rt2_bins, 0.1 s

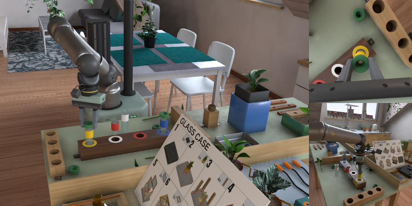R 549 -185 129, 8 -5 -100, -57 -82 0, 35. Camera 1649 -369 711, -85 34 -41, 35 93 4

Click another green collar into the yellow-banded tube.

0 128 128 129 128 128 128 196
